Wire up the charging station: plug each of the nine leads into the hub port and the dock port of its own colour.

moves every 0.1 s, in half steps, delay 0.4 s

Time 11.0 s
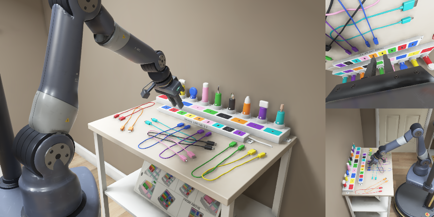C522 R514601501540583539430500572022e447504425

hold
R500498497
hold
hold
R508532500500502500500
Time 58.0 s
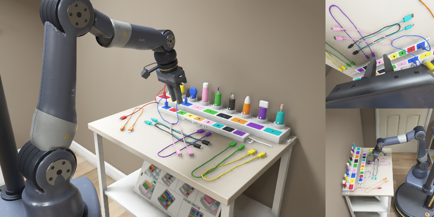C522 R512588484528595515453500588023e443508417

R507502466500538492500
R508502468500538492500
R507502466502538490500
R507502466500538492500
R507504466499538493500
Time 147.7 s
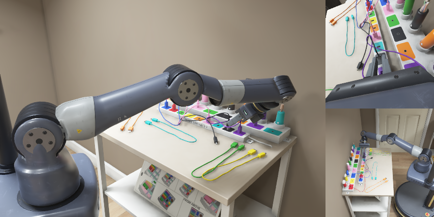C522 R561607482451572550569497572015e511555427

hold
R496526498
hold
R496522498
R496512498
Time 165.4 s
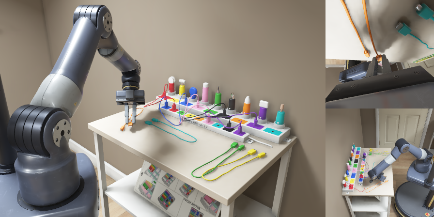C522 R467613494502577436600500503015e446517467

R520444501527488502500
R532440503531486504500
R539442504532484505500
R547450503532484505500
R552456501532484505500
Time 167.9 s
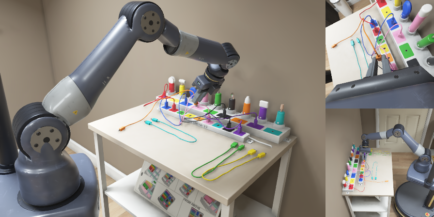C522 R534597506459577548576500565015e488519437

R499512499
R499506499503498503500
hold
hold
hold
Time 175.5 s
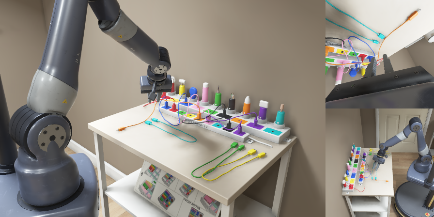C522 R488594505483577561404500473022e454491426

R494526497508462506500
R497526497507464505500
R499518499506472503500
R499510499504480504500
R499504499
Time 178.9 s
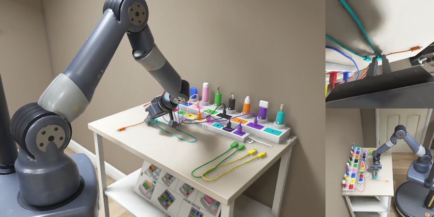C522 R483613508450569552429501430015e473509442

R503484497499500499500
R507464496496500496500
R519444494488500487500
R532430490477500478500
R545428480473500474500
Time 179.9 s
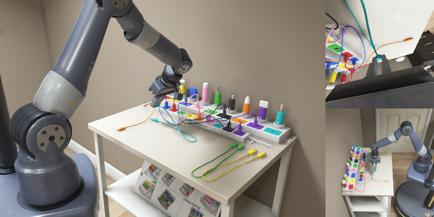C522 R495593504468588534429501430015e463498434

R566488442471500472500
R569494445471498472500
R575498458473498471500
R580500472473500471500
R583504486471500472500
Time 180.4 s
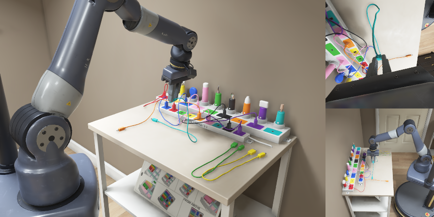C522 R511588491490599511429501430015e461496432

R586508502471498472500
R583514516471498472500
R580520527473500471500
R572530534471500469500
R564542536471498469500
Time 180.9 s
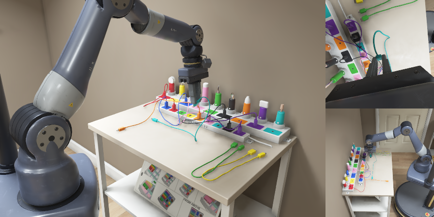C522 R533588484515598485429501430015e467502438

R551556534473498471500
R537564528474498472500
R518552516480498478500
R505534506486498485500
R501516501492500491500
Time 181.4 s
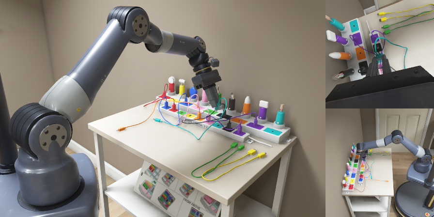C522 R552597493540583461429501430015e476523456

R499508499
R499502499
hold
hold
hold
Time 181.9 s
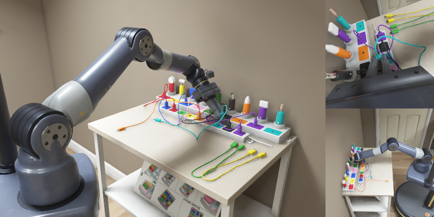C522 R555605496550572451429501429015e476533463

R497506497497498500500
R497514497
R496512496
R495502491
R486496485
R482498481
R485498484
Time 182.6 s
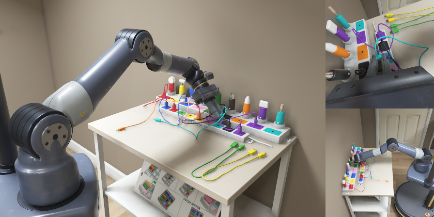C522 R554608495550571451430500429015e477535463

R490498490
R495498494
R497502497
R497506497
R497510497
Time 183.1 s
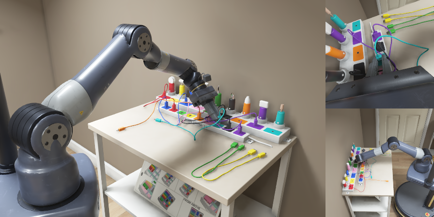C522 R551608492550571451430500429015e475530462

R497516497
R499524499
R497530497
R499536496500500503500
R499532496
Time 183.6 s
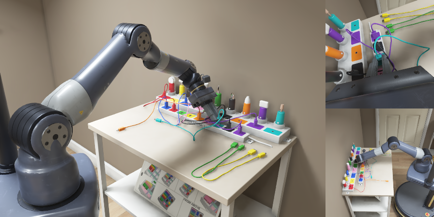C522 R551609492551571451430501429015e475530462

hold
R499530496
hold
R499526496
R499514496
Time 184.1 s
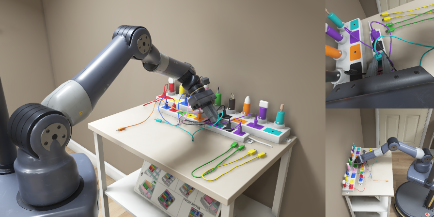C522 R551611492551570450430501429015e475532463

R499502496501500504512
R499498496
hold
hold
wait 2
R485480511
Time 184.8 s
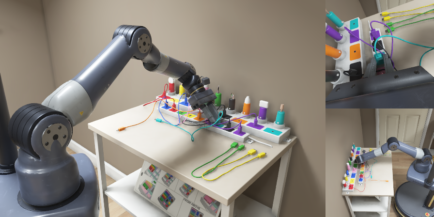C522 R551610492550571451430500429027e475531462

R472458526
R460440537
R457436539
R468452527503500503500
R481472512505500506500
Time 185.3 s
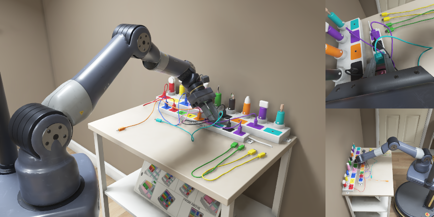C522 R548607495550571451430500429027e473530463

R477482505512500513500
R464484506521498519491
R457486507526498525500
R453490508526498528500
R454494510526498528500
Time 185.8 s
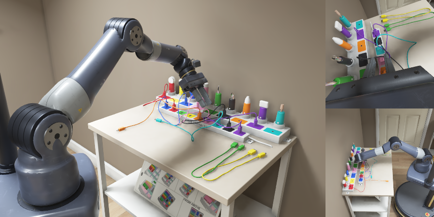C522 R539596502545578456430500428027e468525462

R453496508526498528500
R454498507526498528500
R454498507526498528500
R453498508526498528500
R453498508524498529500
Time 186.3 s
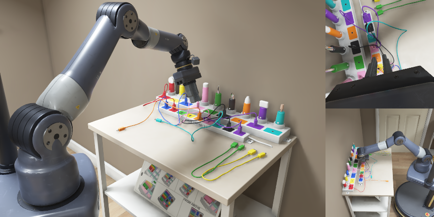C522 R527594505524594478432500426018e466513454

R453498508524498529500
R454500507524496529500
R454498507526496528500
R454500507524498529500
R454502507523496528500
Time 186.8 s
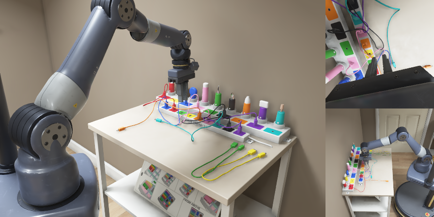C522 R516594507501600498434500425018e465507447

R456508508523496528500
R457514507524496529500
R463522504523494531500
R472530502523492531500
R482534501522492529500
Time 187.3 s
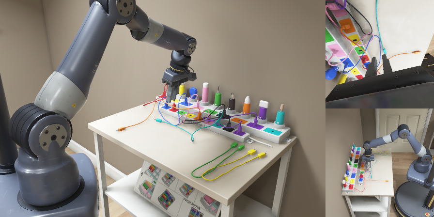C522 R504595510475595520437500422018e466504442

R492528500518494522500
R497518497511496515500
R499508499505498509500
hold
R497500497501498501500
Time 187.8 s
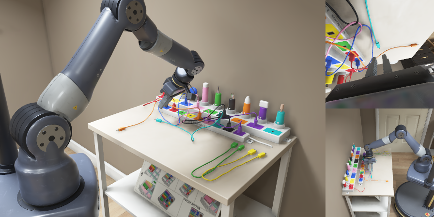C522 R497603511450579536442500418018e474510443

hold
hold
R500498497
hold
hold
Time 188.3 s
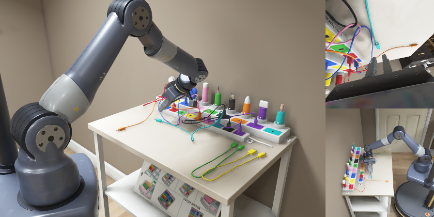C522 R497604511447576537443500418018e476512444

R488516505
R477534513500502500500
R471542516
R477538513
R490532504501500499500
R505524493
R512518489
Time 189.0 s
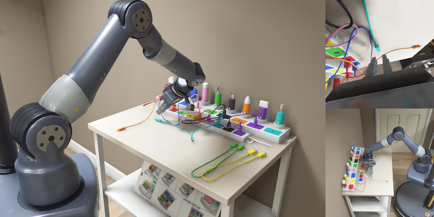C522 R493611514447576537443500418018e476515446

R510514490
hold
hold
R499498499500500500482
hold
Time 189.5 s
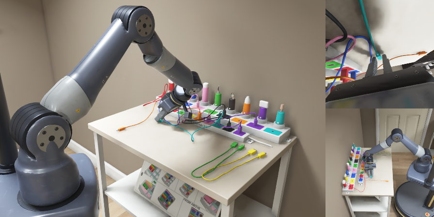C522 R494617513447576537443500418018e478518448

hold
hold
hold
R497492497
R499484499
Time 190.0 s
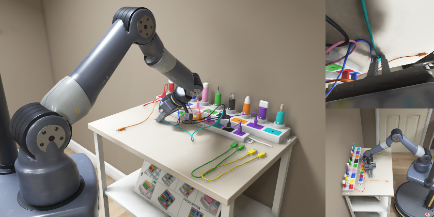C522 R494617514447576537443500418011e479518448

R500476497
R500472497
R499480499
hold
hold
R500498497
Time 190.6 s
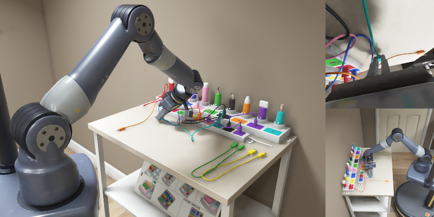C522 R494613513447576537443500418011e477516447

hold
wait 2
R500478497500500497500
R503454494497498494500
R515428486489494485500
R531414474484490477500
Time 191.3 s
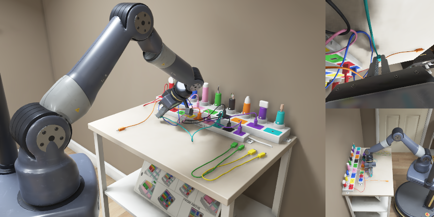C522 R494612513447576537443500418011e477516447

R551420455483488470500
R567440437483488470500
R576460426481488468500
R579474424481488468500
R582484421483488467500
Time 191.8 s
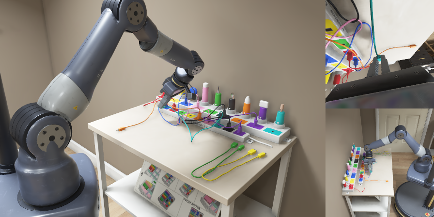C522 R499597510457586528447501415011e471506441

R584488422483488467500
R586492423484486465500
R586496425486486467500
R589498428487488466500
R593500433487488466500
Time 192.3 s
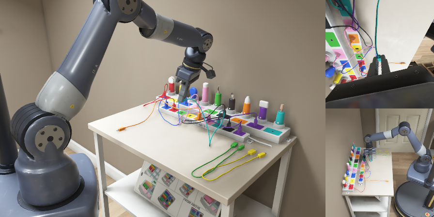C522 R520588490482598510456501410011e470502434

R597500440487488466500
R601502447489488464500
R605502460490486463500
R606502473491486464500
R609506488491488464500
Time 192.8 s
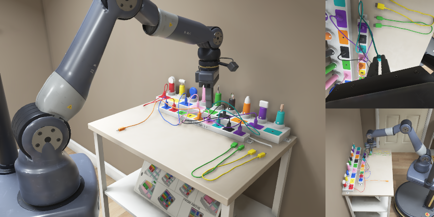C522 R547587470515599495468500405011e472501429

R612512503493488463500
R610520521493486463500
R601530535493486463500
R583546543496488463500
R565558543497488465500
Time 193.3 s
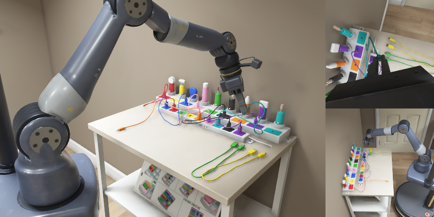C522 R573588464544589490478500402011e480508430

R538554533498488472500
R515542516499492479500
R503524506500496489500
R499512501502498496500
R497504500
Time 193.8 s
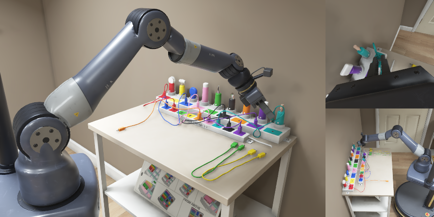C522 R596599473571570492489500401011e490522438

hold
hold
R499506499499500499500
R500512500497500497500
R500512500
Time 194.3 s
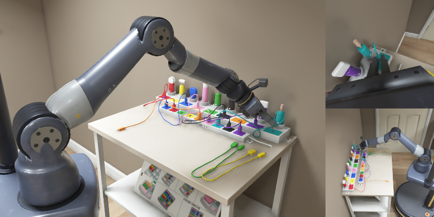C522 R597603474576565494492501400011e491524439

R499508499
R497508497
R499512499
R497518500
R497526500
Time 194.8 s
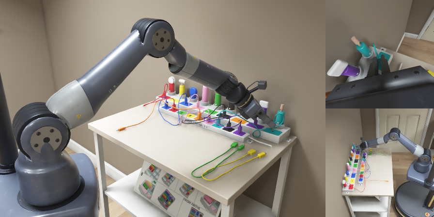C522 R597606474577564493492500400011e491525440

R497532500
R497536500
R497536500
hold
hold
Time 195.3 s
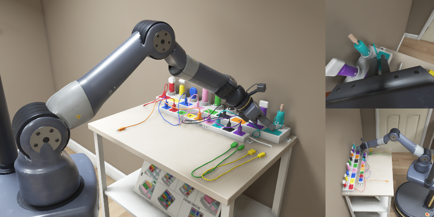C522 R598608474578562493491500400011e492527441

R499538499
R499542499
hold
hold
R499548499
R499552499
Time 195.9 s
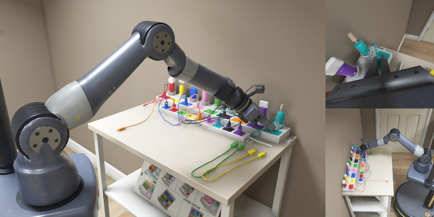C522 R597608474579560493491500400011e492527441

R499554499
hold
hold
hold
R496558498
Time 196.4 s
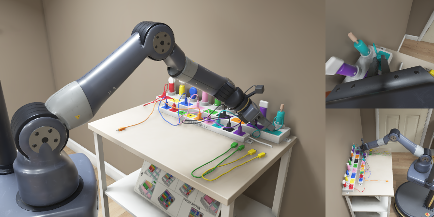C522 R598608474580560493491500400011e492528441

R496562498
R496562498
hold
hold
R497526500
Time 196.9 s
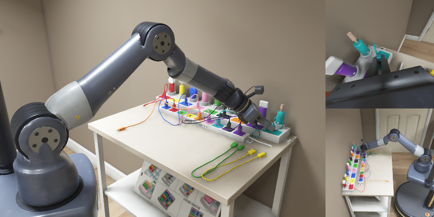C522 R598609474580560493491500400011e493528441

R497504500500498511512
R497498500
hold
R499498499501500501500
hold
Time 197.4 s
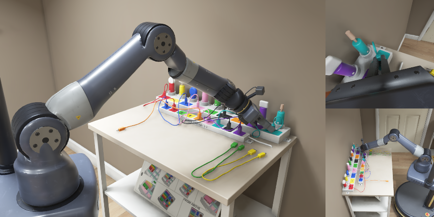C522 R598609474578562493492499400011e492528441

hold
hold
hold
R497490497
R497486497500500500477
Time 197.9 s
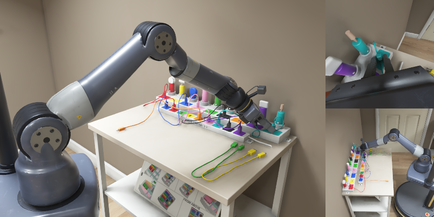C522 R597609474577564494492500400023e492527440

R499488499
hold
hold
R499498499
R499490499
R499482499
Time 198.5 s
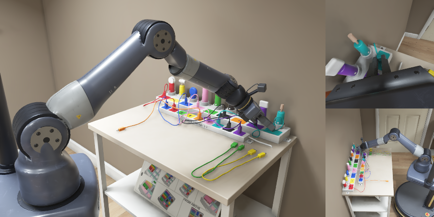C522 R597607474577564493492500400011e492526440

R499478496
R499478493
R497484491
hold
hold
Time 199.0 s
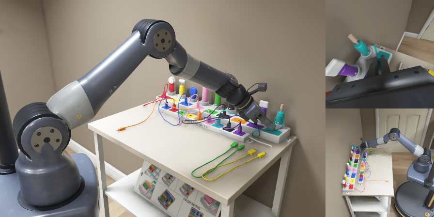C522 R597606474576564494492500400011e491525440

hold
hold
R499478499
R500458500
R500464506
R500482511
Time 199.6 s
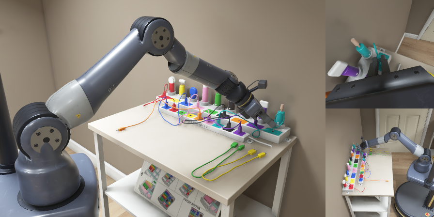C522 R597604473577564494492500400011e491524439

R501494510
R500496503
R499496499
hold
R499498499
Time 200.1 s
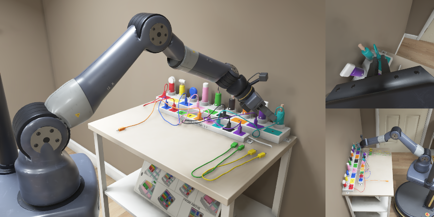C522 R597598475577564494492500400011e489522439

hold
hold
R497516500
R499532501501500501500
R499534501
R499526499
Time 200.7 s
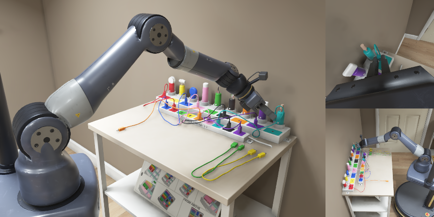C522 R597598475577564494492500400011e489522439

R497516494
R499504490
R498498483
R497498476
R497498473
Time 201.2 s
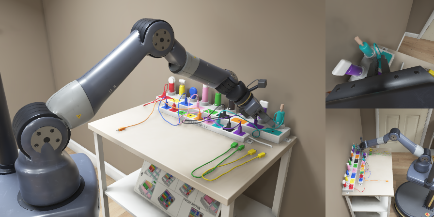C522 R597605476576564494492500400011e491526440

R497498476
R498498486
R499498496
R500498511
R501496521
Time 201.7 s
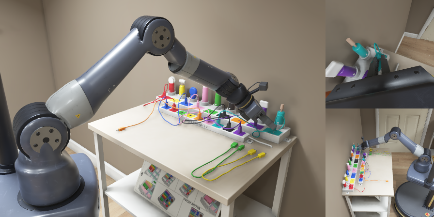C522 R597605470576564494492500400011e491523438

R501496518
R501496510
R498498504
R499498501
hold
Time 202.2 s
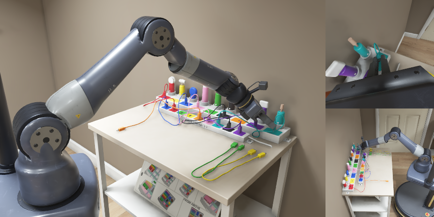C522 R597605473576564494492500400011e491524439

hold
hold
R506498486
R514498474499500501500
R517498462
R520498457
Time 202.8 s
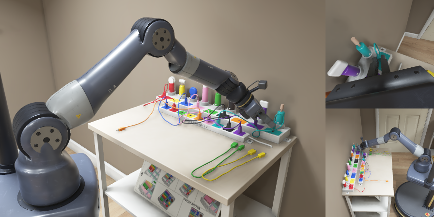C522 R597605474576564494492500400011e491525439

R523498463
R526498473
R523496492
R515496508
R501498524
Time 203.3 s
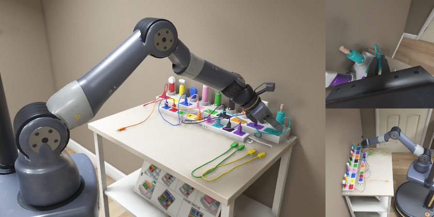C522 R602605465576565493492499400011e494525435

R486498532
R473498533
R465498530
R467498520
R474498513
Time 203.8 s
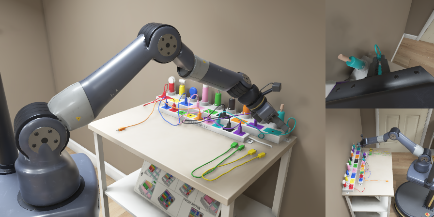C522 R605605469576565493492499400011e495528437

R483498505
R491498503
hold
R499498499
hold
